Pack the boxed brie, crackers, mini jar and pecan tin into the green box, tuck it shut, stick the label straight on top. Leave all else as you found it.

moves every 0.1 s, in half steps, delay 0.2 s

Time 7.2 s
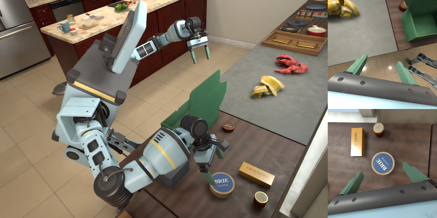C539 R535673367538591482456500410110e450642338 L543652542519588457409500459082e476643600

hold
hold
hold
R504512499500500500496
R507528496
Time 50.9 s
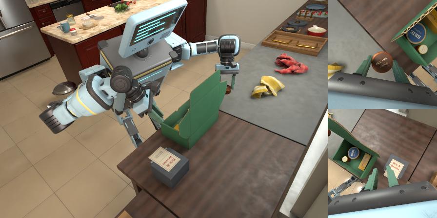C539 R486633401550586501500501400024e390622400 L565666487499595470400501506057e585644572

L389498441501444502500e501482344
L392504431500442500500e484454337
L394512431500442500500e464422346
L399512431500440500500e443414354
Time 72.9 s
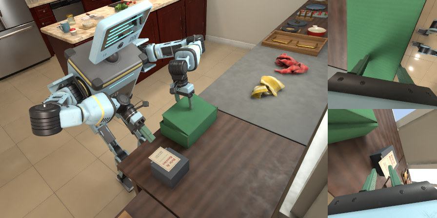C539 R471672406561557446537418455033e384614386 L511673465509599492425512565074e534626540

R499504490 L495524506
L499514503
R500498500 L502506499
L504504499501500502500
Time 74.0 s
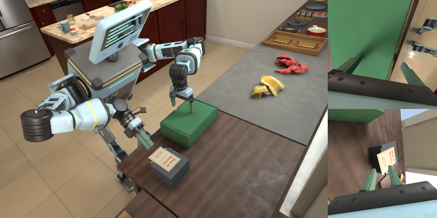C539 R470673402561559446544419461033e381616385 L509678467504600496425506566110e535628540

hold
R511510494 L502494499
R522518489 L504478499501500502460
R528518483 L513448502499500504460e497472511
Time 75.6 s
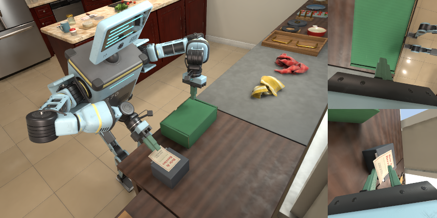C539 R477674398560559446544419461024e384618385 L523667472493599487425504566000e537628553

R500498500 L507500502498500501500
R498486501497500497500e496488501 L542498514490500509500
R495472504494500494500e492484502 L578496528485500517500
R488454510494500494500e485480505 L592496534481500521500
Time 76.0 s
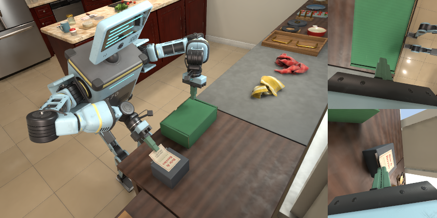C539 R477674398560559446544419461000e384617385 L524667472493599486425504566000e537628554

R486440517494500494500 L583498530483502520500
R494430527494500494500e495484504 L559496521488502514500
R505434542494500494500e517484507 L535498512492500507500
R533460565e565476521 L516500505
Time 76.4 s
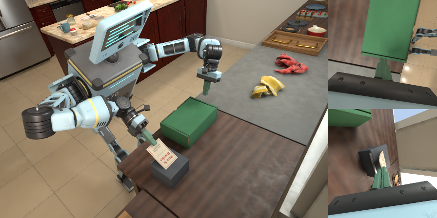C539 R475665400563553444540415465000e382613386 L541666478479594474425502566000e537633565

R559484582e604474536
R573496590e618480547 L502500499500500500500
R575498592e614486554
R573498592e610494564
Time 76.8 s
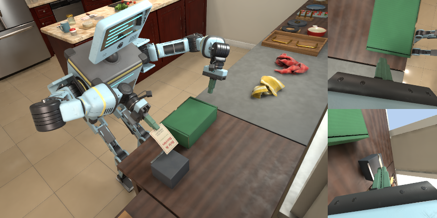C539 R484655415565550442537413467000e401608394 L546666480476593471425502566000e537634567

R573500590e600496569
R573500590500498500500e591498574
R573498590e583504577
R567498586e572506576
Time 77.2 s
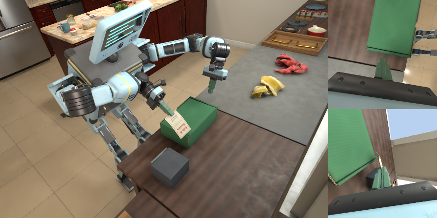C539 R498655433564550442537413467000e418607405 L546666480476593471425502566000e537634566

R560500576
R543498556
R525498534
R513498515
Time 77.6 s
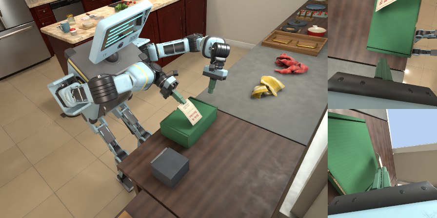C539 R513655453565550443538414467000e436608424 L546666480476593471425502566000e537634567

hold
hold
hold
R492512501499498498500 L488500489
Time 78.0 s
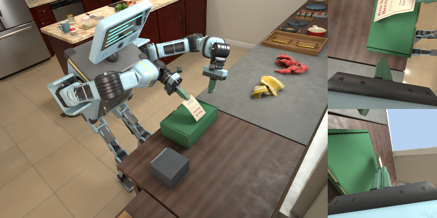C539 R516655456565550443538414467000e437609426 L546666480476593471425502566000e537634567

R486524502499496498500 L473500475
R481534506 L455502456500498500500
R480538509 L444504442
R480540515 L436504438500498500500
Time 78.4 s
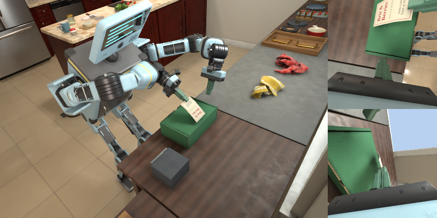C539 R513659456566549444538413468000e438610425 L540666474477593471425502566000e537634563

R481538514 L436504438500498500500e498490448
R485536513 L440510442e496490449
R490532509 L443516447500498500500
R494526506 L450524455
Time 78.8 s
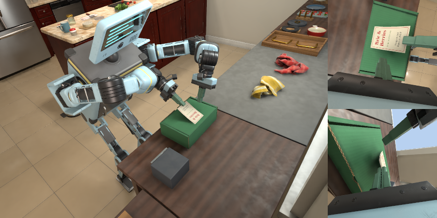C539 R509668459566549444538413468000e440614426 L527667461477593471424502565000e537632552

R495520504 L458530465
R497512503 L467530475
L475526481
L486524490
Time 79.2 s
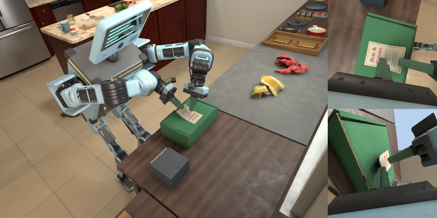C539 R508672460566549444538413468000e441616426 L518672453477593471424501564000e536633546

L495522497
L500514500
R500498500500498500500
R500496500
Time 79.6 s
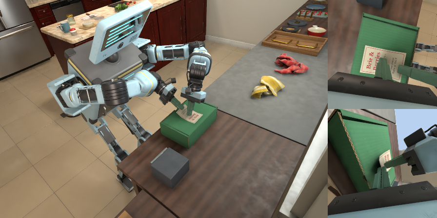C539 R508673460566550444538413468000e441617426 L516676451477593470423502564000e536636543

hold
L502508499
L507508496
L513506489
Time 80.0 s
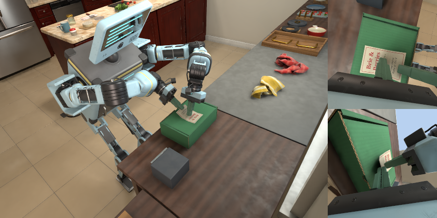C539 R508673460566550445539414468000e441617426 L516676451477593470423502564000e536636543

L522506483500500500500
L525506480
L525506480
L525504480
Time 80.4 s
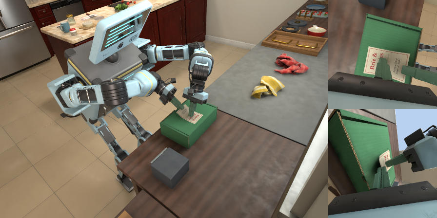C539 R508672460567550444538413468000e441617426 L519676449476593471424501565000e536636541

L525502480
L523502480
L521502481
R500502500500500500512 L520502483
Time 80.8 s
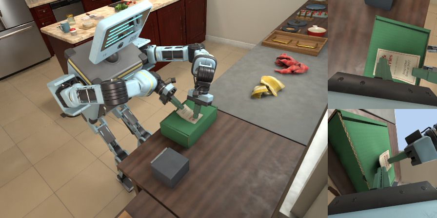C539 R508672460567549444538413468000e441617426 L523676445476593471424501565000e535636537

L513496488
R500500500 L505490496
L490480507
R498498501 L475478520
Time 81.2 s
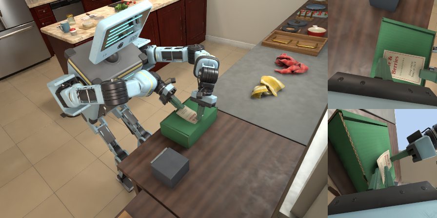C539 R508672460567550444538413468012e441617426 L527676442477593471424501564000e534636534

R488492510 L453484542e510484545
R480482515 L436496556
R468474506503502501500 L444506549
R458472486504502505500 L463518530
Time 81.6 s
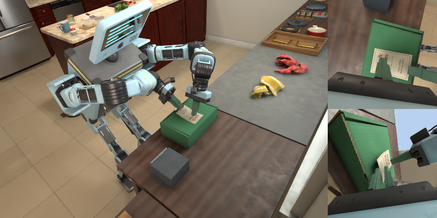C539 R507671461567549445538413468012e441616426 L519672449477593470424502564000e535634539

R457474449506500506500 L483520512
R459478418507500508500 L495520504
R459480404507500510500e419482417 L498512501
R460480406509500510540e410484420
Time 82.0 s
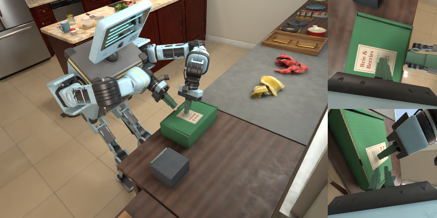C539 R497665452564554446541416465012e431611415 L513676454477593470424502564000e537635546

R460480408509500510540e408492426 L498492501
R464482413507500510540e411496436 L497486503
R472488431504500507539e430496457 L485490513
R482492455503500503500e455500477 L474500523
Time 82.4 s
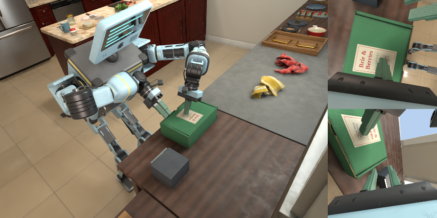C539 R489660432560562450548422460045e412609399 L512675455477593470424501564000e537635546

R491496480e477502488 L479508519
Re495502497 L490512509
R500500500 L497510503
hold
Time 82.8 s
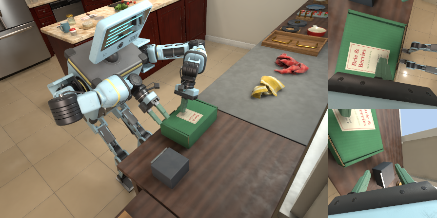C539 R486659426559564451549423459070e405609395 L508676458477593470424502564000e537635548

L500502500
hold
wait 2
L500486500
L503468501500500500540
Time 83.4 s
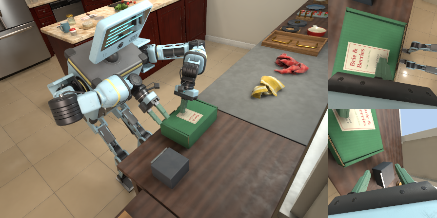C539 R486659426559564451549423459070e405609395 L508677458477593471424501564000e537636549

L516442510500500500540
L534424523500500500540
L556424539500500500540
L573434552500500500540e499474551
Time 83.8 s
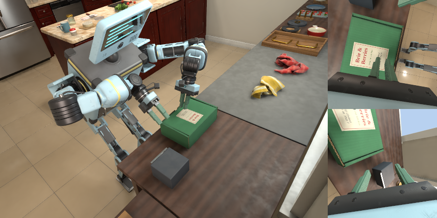C539 R486659426559564451549423459070e405609395 L510668460477593471424501565022e537633549

L576442554500500500536
L570448549
L551462534
L532476521
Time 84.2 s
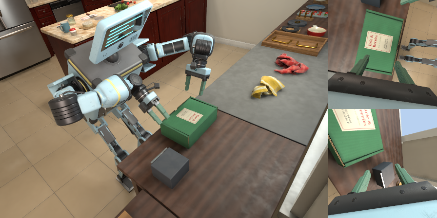C539 R486659427559564451549423459070e405609395 L527652472477593470424501564080e537627560

L514488510
hold
hold
hold
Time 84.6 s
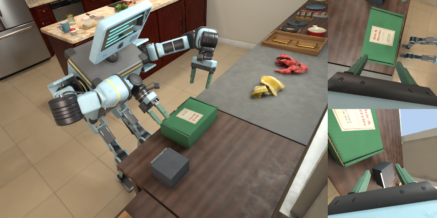C539 R486659426559564451549423459070e405609395 L531649475477593470424501565080e536626562

L494510489500500500460
L486520477500500500460
R500500500501500502500 L475534462500500500460
L469544449500500500460
L465552444500500500460
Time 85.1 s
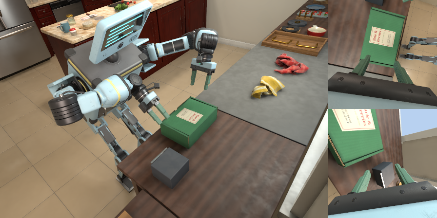C539 R486659426559564451549423459070e405609395 L530651472477593470424501564060e537627560

L465552444500500500469e499512456
L470548451e497512459
L475544460e498516467
L477544467e498514473
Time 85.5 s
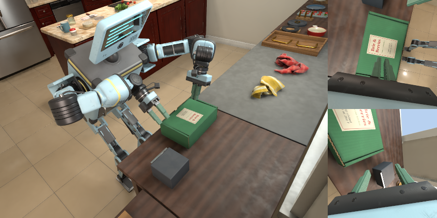C539 R486659426559564451549423459070e405609395 L522663459477593471424501565000e537631549

L480540475
R500500500 L483534480
L487528485
L493526492
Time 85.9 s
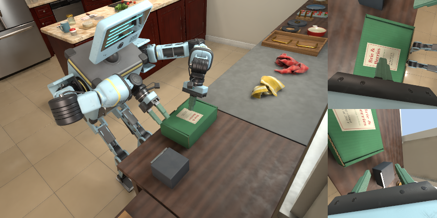C539 R486659426559564451549423459070e405609395 L518671453477593471424501565000e536633545

L497526499
L501516502
L501508502
hold
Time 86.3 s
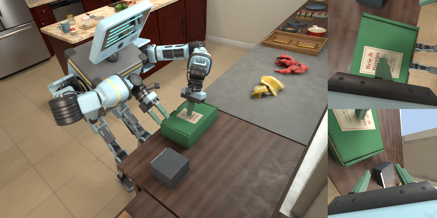C539 R486659426559564451549423459070e405609395 L516677451477593470424502564000e536636543

hold
L504500499
L507492496
L519490486
L525494480
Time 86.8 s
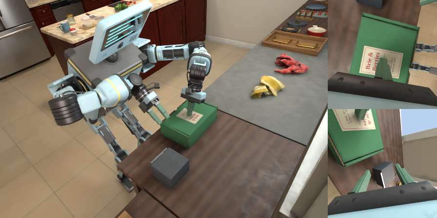C539 R486659427559564451549423459070e405609395 L516677451477593470424501564000e536636543

L520506483
L510516491
hold
hold
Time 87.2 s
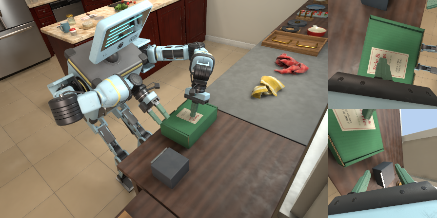C539 R486659426559564451549423459070e405609395 L520676448477593471424501565000e535636540

L503500497
L508492493
L517490486
L522496483
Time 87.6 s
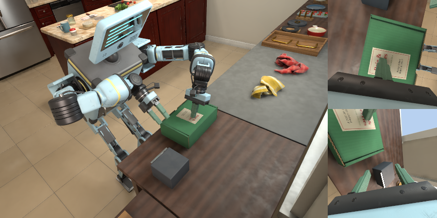C539 R486659427559564451549423459070e405609395 L521676447477593471424501565000e535636539

L517508486
L508514493
L503512497
L501508497
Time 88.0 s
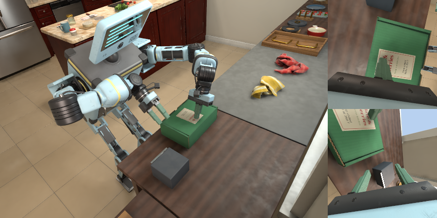C539 R486659426559564451549423459070e405609395 L524676444477593471424501565000e535636536

L500500500
L493490504
L473486521
L454488540
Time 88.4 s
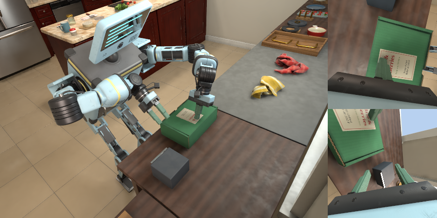C539 R486659426559564451549424459070e405609395 L524676444477593471424501564000e535636536

L446498549e509496543
L449508545e508494544
L467516529e505500528
L485518513e502508514
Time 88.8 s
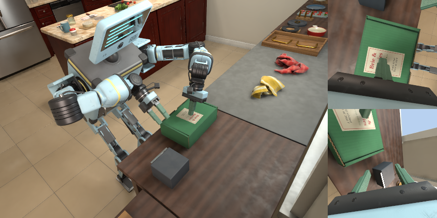C539 R486659427559564451549423459070e405609395 L515675452477593470424502564000e536635545

L495516504
L498506501
L496498501
L493492504
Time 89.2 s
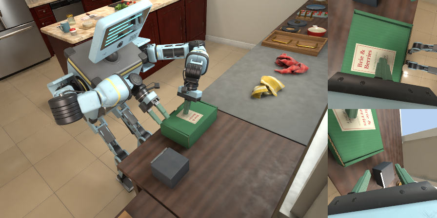C539 R486659426559564451549423459070e405608395 L512677455477593470423502564000e537635547

L483490512
L477496520
L482508516
L492516507
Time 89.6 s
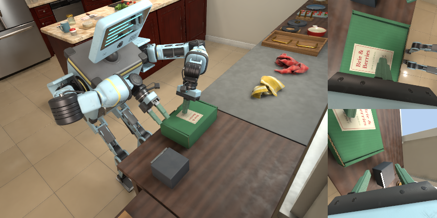C539 R486659426559564451549424459070e405608395 L509676457477593471424501565000e537635548

hold
L500506500
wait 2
L500492500
L503474501500500500540
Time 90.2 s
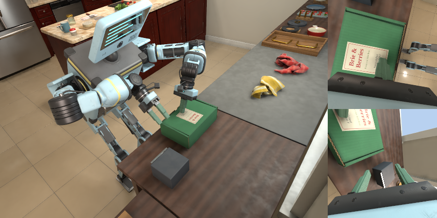C539 R486659426559564451549423459070e405608395 L507677459477593470423502564000e537636549

L512442505500500500540
L528420514500500500540
L550414524500500500540
L567418531500500500540
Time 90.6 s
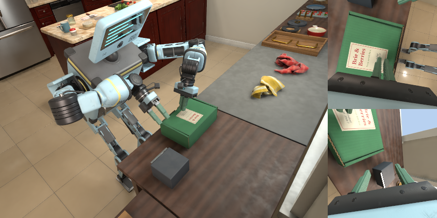C539 R486659426559564451549424459070e405608395 L508671459477593470423501564015e537633549

L570424535500500500536e496466528
L563432533
L547450523
L529470512
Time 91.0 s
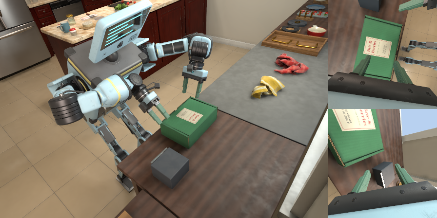C539 R486659427559564451549424459070e405609395 L523651466477593470423502564079e536625556

L512488505
L503496501
hold
hold
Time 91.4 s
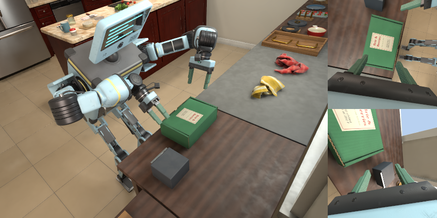C539 R486659426559564451549423459070e405609395 L528646469477593470424501564080e536624556

hold
hold
L500500500
hold
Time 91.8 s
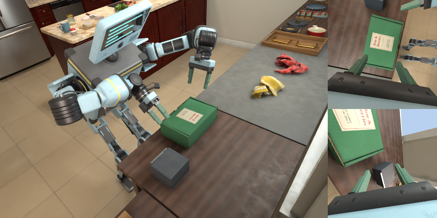C539 R486659426559564451549423459070e405609395 L528645469477593470423502564080e536623556

hold
hold
hold
hold
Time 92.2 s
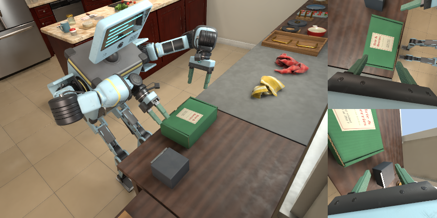C539 R486659426559564451549423459070e405609395 L528645469477593470424502564080e536623556

done
